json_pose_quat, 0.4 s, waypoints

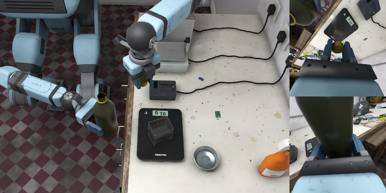R 588 348 811, 54 84 6, 84 -54 0, 70. L 543 471 998, 0 1 -100, -57 82 1, 31. Camera 1095 494 1670, -59 -1 -81, -3 100 0
{"right": {"position": [0.588, 0.348, 0.811], "rotation": [0.347, -0.602, -0.331, -0.638], "gripper": 0.070}, "left": {"position": [0.543, 0.471, 0.998], "rotation": [0.001, -0.298, 0.955, 0.004], "gripper": 0.031}}

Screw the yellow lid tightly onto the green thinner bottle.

{"right": {"position": [0.588, 0.349, 0.811], "rotation": [0.343, -0.601, -0.333, -0.640], "gripper": 0.064}, "left": {"position": [0.573, 0.387, 1.017], "rotation": [-0.001, -0.591, 0.806, 0.002], "gripper": 0.026}}
